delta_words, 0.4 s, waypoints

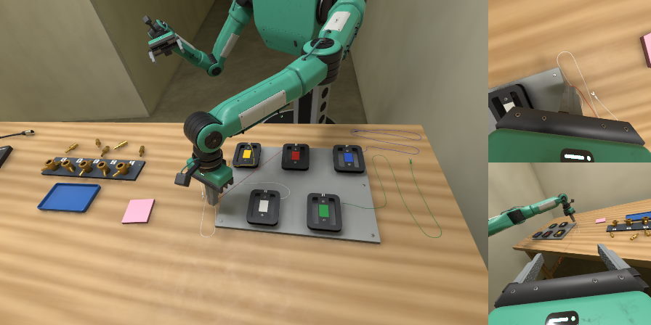R -361 400 982, 36 16 -92, -93 14 -34, 110. L -154 533 363, -12 98 -17, -80 1 61, 0. Camera 586, -10 74 67, 99 13 0

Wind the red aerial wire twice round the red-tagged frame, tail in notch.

R left 1 down 1 near 1 tipaway 0 L right 38 down 2 near 46 tipnear 3 ccw 7 tipleft 4 open 1
